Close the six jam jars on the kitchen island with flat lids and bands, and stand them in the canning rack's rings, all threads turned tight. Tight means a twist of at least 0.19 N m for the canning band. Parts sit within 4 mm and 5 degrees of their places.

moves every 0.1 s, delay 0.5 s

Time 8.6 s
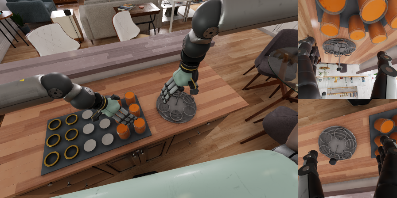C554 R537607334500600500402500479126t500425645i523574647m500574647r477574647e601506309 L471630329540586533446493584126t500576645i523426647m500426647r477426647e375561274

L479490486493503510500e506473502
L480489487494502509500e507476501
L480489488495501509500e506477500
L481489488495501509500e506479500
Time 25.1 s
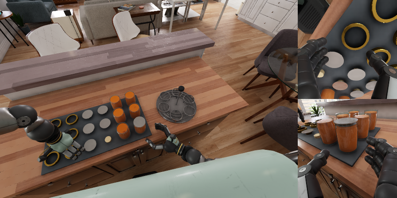C554 R508668312417514554554500584077t500452645i523547647m500546647r477546647e625608263 L402667291500600500414501551083t500551645i523450647m500450647r477450647e361555245

hold
hold
L502499499
L503499500
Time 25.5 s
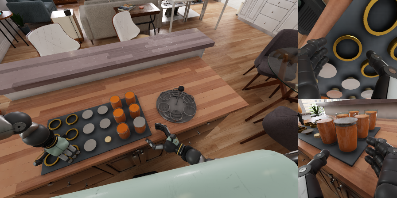C554 R508669312417514554554500584077t500452645i523547647m500546647r477546647e624608263 L397671289500600500414500551083t500551645i523450647m500450647r477450647e360556242

hold
L501499499
hold
hold
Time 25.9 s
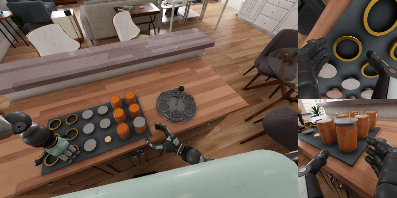C554 R508668312417513554554500584077t500452645i523547647m500546647r477546647e624608263 L397671289500600500414500551083t500551645i523450647m500450647r477450647e360556242

L500505500t500495500i500503500m500502500r500503500
L500511502t500492500i500506500m500506500r500506500
L500513501t500489500i500510500m500509500r500509500
L500511501t500491500i500511500m500511500r500511500
L500507499i500512500m500511500r500512500
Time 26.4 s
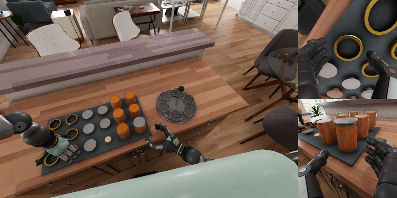C554 R508668312417513554554500584077t500452645i523547647m500546647r477546647e624608263 L397671289500600500414500551083t500551645i523450647m500450647r477450647e360556242

Lt500503500i500501500m500501500r500501500
Lt500494499i500502499m500506499r500502499
R499500500 Lt500483497i500505499m500510499r500505499
R492502504 Lt500479497i500509499m500512499r500509499
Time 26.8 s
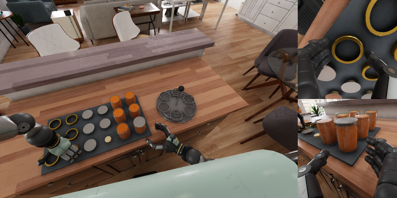C554 R508669312417514554554500584077t500452645i523547647m500546647r477546647e624608263 L397675290500600500414500551073t500545645i523455647m500454647r477455647e361558245

R485504509 L501498499t500475495i500514498m500518498r500514498
R481504512 L504489500m500519498r500514498
R479504513 L509479503500499500500m500520498r500514498
R478503514 L523473509500495500500
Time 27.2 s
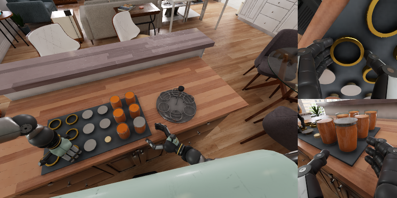C554 R508668312417513554554500584077t500452645i523547647m500546647r477546647e624608263 L397677290500600500414500551069t500544645i523462647m500457647r477462647e361559245

R478501514 L539472514500489500500
R482500513 L548472518500477501500
R486500511 L552472519500466501500
R492500505 L554471520500459500500
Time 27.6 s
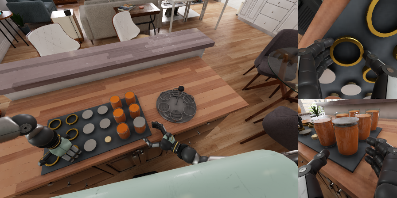C554 R502670316417513554554500584077t500452645i523547647m500547647r477547647e620612264 L398675290500600500414500551065t500541645i523465646m500458647r477464646e361558245

R498499501 L552473518500457500500e526491546
L552475518500455500500
L555478520500453500500
L558485521500453500500e544490548
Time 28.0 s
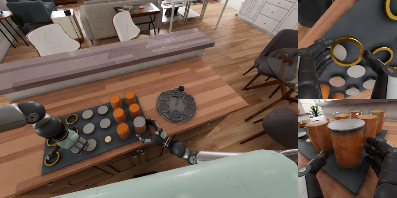C554 R493671322417513554554500584077t500452645i523547647m500547647r477547647e613617267 L412663296500600500406500533065t500541645i523465646m500458647r477464647e364556255

L560490522500453499500e554474547
L562494523500453500500e558480543
L561498523500456500500e558498535
L559501520500467499500
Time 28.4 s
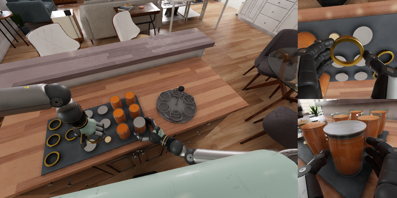C554 R490671323417513554554500584077t500452645i523547647m500547647r477547647e611619268 L435652305500600500405500470065t500541645i523465646m500458647r477464647e376553275

L554502519501479499500
L543504515501490500500
L529504510501497500500
L516503505
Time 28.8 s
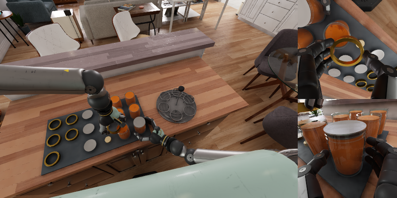C554 R490671323417513554554500584077t500452645i523547647m500547647r477547647e611619268 L461647316500600499447499415065t500541645i523465646m500458647r477464647e398546296

L505501501
hold
hold
hold
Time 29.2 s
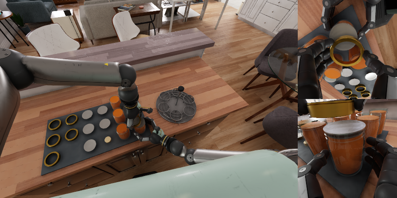C554 R490671323417513554554500584077t500452645i523547647m500547647r477547647e610619267 L484649325500600499480499402065t500541645i523465646m500458647r477464647e419550306

hold
hold
hold
L498499499
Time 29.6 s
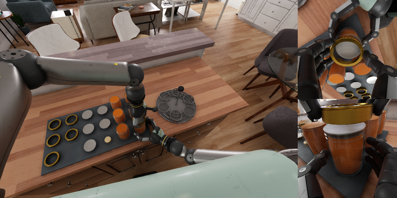C554 R490671323417513554554500584077t500452645i523547647m500547647r477547647e610619267 L488650326500600500480500402065t500541645i523465646m500458647r477464647e424551307

hold
hold
hold
L499501495
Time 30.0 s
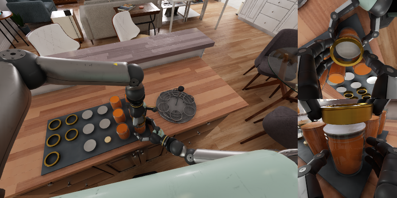C554 R490671323417513554554500584077t500452645i523547647m500547647r477547647e610619267 L488650326500600500480500402065t500541645i523465646m500458647r477464647e424551307

L499502493
L499503495
L499504497
hold
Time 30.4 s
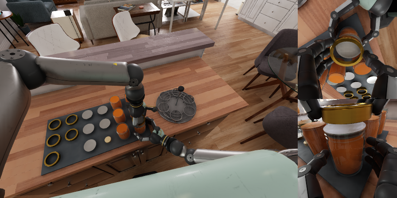C554 R490671323417513554554500584077t500452645i523547647m500547647r477547647e611619268 L488650326500600500480500402065t500541645i523465646m500458647r477464647e423551307

L500500499
hold
hold
hold
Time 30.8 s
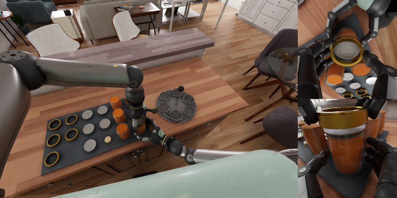C554 R490671323417513554554500584077t500452645i523547647m500547647r477547647e611619268 L488651325500600500480500402065t500541645i523465646m500458647r477464647e423552307

L499500499
L499502499
L499503499
L499504498
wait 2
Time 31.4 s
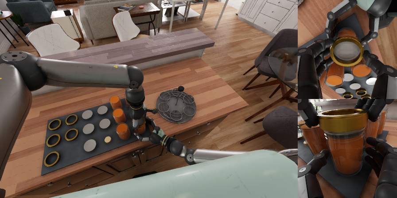C554 R490671323417513554554500584077t500452645i523547647m500547647r477547647e611619267 L488651325500600500480500402065t500541645i523465646m500458647r477464647e423553307

hold
Rt500504500i500496500m500496500r500496500 L499501499t500471493i500515497m500521497r500515497
Rt500507500i500493500m500493500r500493500 L499503499500502500500t500470493r500516497
Rt500511500i500490500m500490500r500490500 L499503499500515500500m500522497e504495502
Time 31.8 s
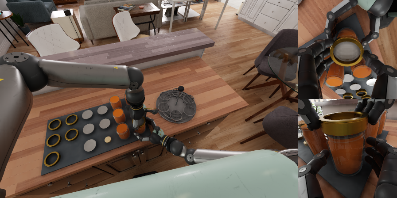C554 R490671323417513554554500584077t500452645i523547647m500547647r477547647e611619267 L488653325500600500480500402065t500541645i523465646m500458647r477464647e423554307

Rt500510500i500489500m500489500r500489500 L499501499500531500500
Rt500499500i500499500m500499500r500499500 L499501498500545500500
Rt500510499i500495500m500496500r500496500 L499501499499553500500e505487502
Rt500522496i500490499m500490499r500491499 L499501499499557500500
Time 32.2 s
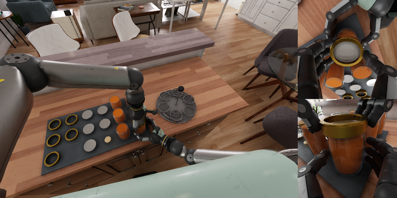C554 R490671323417513554554500584075t500453645i523545647m500545647r477545647e611619268 L488654325500600500480500402065t500541645i523465646m500458647r477464646e423554307

Rt500532492i500485498m500485498r500485498 L499501498500558500500e509484501
Ri500484498 L499501498500559500500
Rt500531492i500482497m500482497r500482497 L499501499499558500500e509483500
L499501499499557500500
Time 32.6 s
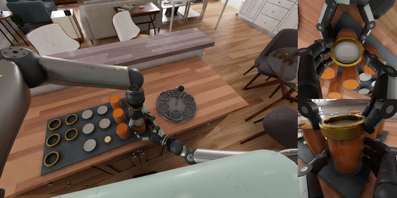C554 R490671323417513554554500584066t500456645i523540647m500540647r477540647e611619268 L488654325500600500434500425065t500541645i523465646m500458647r477464646e425550307

L499501499500558500500
L499501498500558500500e513483499
L499501498500558500500
L499501498500558500500
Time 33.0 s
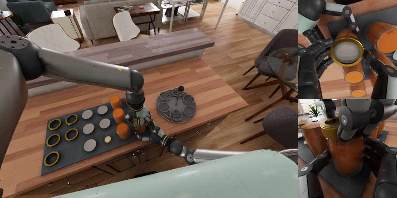C554 R490671323417513554554500584063t500459645i523540647m500540647r477540647e611619268 L488654325500600500400500503065t500541645i523465646m500458647r477464646e428543308

L499501498500557500500e515484498
L499501498500557500500
L499502498500558500500
L498502498500558500500e508494499
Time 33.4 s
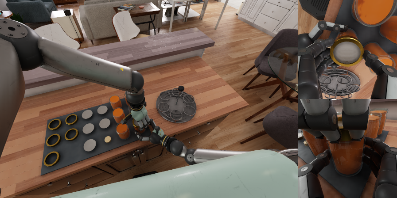C554 R490671323417513554554500584063t500459645i523540647m500539647r477539647e611618268 L488654325500600500429500571065t500541645i523465646m500458647r477464646e433536307

L498501498500557500500e501499500
L498501498500557500500e502500500
L499501498500558500500e499503501
L499501498500557500500e499503501
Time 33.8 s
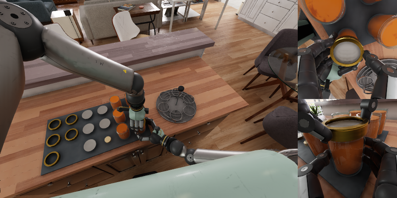C554 R490671323417513554554500584063t500459645i523540647m500539647r477539647e611618268 L488654326500600500520500598065t500541645i523465646m500458647r477464646e439529306

L498501498500557500500e501501500
L498501498500558500500e499501500
L499501498499556500500e501500500
L498501498499548500500e498503501
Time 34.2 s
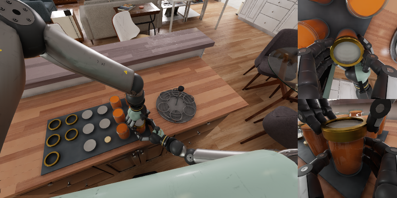C554 R490671323417513554554500584063t500459645i523540647m500539647r477539647e610619268 L488654326500600501588500547065t500541645i523465646m500458647r477465646e441526306

L498501498500536500500e491511503
L498501498500520500500
L498501498500507500500
hold
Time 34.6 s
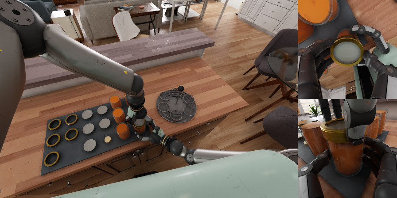C554 R490671323417513554554500584063t500459645i523540647m500539647r477539647e610619268 L488654325500600500593500463065t500541645i523465646m500458647r477465646e441526306

hold
Lt500477495i500511498m500516498r500512498
L498501498500500500500t500492500i500504500m500506500r500504500
L498501498500501500500t500501500i500499500m500499500r500499500
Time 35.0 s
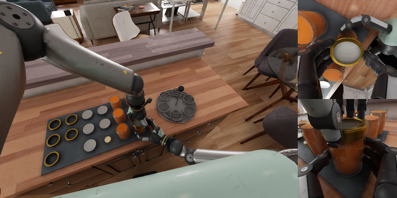C554 R490671323417513554554500584063t500459645i523540647m500539647r477539647e611619268 L488655325500600500568500426065t500541645i523465646m500458647r477465646e439529306

hold
L499501498499501500500i500499500m500499500r500499500
L499501498499498500500t500500499i500499500m500499500r500499500
L499500499500484500500t500502500i500497500m500497500r500497500
L499499499501469500500t500503500i500496500m500496500r500496500
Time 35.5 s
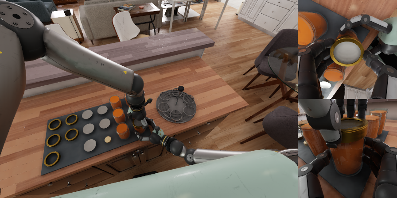C554 R490671323417513554554500584063t500459645i523540647m500539647r477539647e610619268 L488655325500600501567500425066t500542645i523465646m500458647r477464647e439529306

L499499499501455500500t500503500m500497500r500497500
L499499499500445500500i500498500m500499500
L499499500500442500500t500501500i500498500m500502500r500498500
L499499499500442500500t500499500i500497500m500503500r500497500
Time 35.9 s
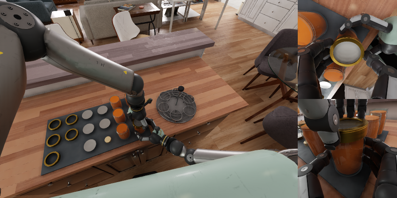C554 R490671323417513554554500584063t500459645i523540647m500539647r477539647e611619268 L488655325500600500569500427070t500544645i523463646m500456647r477463647e439529306

L499499499500442500500m500503500
L499499499500441500500
L500500499501442501500e494515501
L499500499501442501500
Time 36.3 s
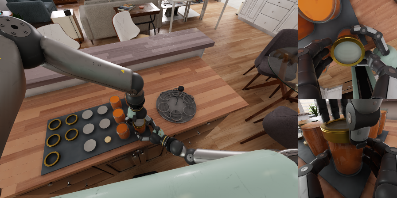C554 R490671323417513554554500584063t500459645i523540647m500539647r477539647e611619268 L488655325500600500600500491075t500546645i523460646m500453647r477460646e434534307

L500499498500442500500
L499499498500442500500
L499499498500442500500e494515499
L499500499500443500500
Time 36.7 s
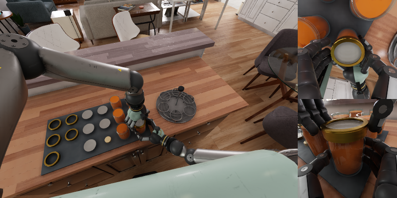C554 R490671323417513554554500584063t500459645i523540647m500539647r477539647e611619268 L488655325500600500570500571072t500546645i523457646m500456647r477457646e429543307

L499499499500451500500
L499499499500462500500e501503501
L499499498500478501500
L500499499
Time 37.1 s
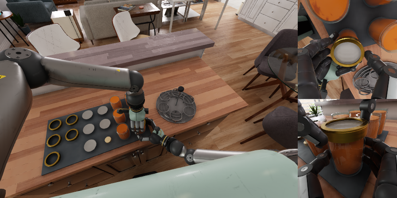C554 R490672323417513554554500584063t500459645i523540647m500539647r477539647e610619267 L488656325500600500490500600072t500546645i523457646m500456647r477457646e426551307

hold
hold
Lt500498500i500502500m500502500r500502500
Lt500494500i500506500m500505500r500505500
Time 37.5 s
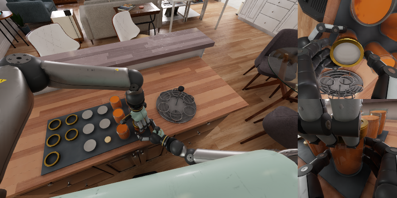C554 R490671323417513554554500584063t500459645i523540647m500539647r477539647e611619268 L488655325500600500431500572072t500546645i523457646m500456647r477457646e424554307

Lt500491500i500509500m500509500r500509500
Lt500489500i500505500m500499500r500505500
Lt500501500i500505500m500499500r500505500
Lt500499500i500500501m500501500r500501500
Lt500493500i500504500m500507500r500505500
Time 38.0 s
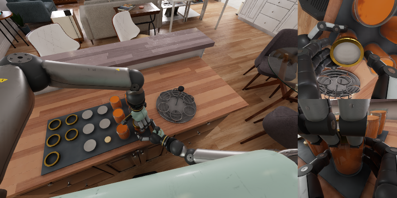C554 R490671323417513554554500584063t500459645i523540647m500539647r477539647e611619268 L488655325499600500429500571071t500545645i523458646m500456647r477458646e425554307

Lt500485498i500506499m500509499r500508499
L499499498500503499500t500480497i500509498m500510499r500510499
L499499499500517499500m500510499
L499499499500533500500t500480497i500508499m500510499r500510499
L500500498500546500500m500511499
L500500498500553500500t500481497e506484502
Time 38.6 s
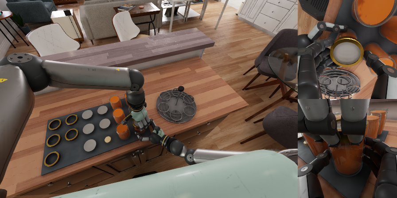C554 R490671323417513554554500584063t500459645i523540647m500539647r477539647e611619268 L488655325499600500429500571068t500543645i523464647m500457647r477462647e425554307

L499500498500556500500
L499500498500556500500
L499500498500557499500
L499500498500558499500e510483500
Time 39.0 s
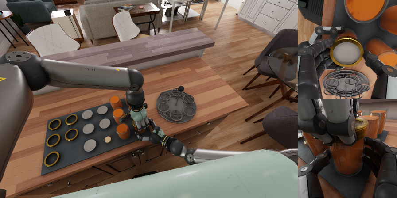C554 R490671323417513554554500584063t500459645i523540647m500539647r477539647e611619267 L488655325500600500450500586066t500541645i523465646m500457647r477463647e425552307

L499500498500557500500
L499500498500556500500
L499500498500557500500
L499500498500557500500
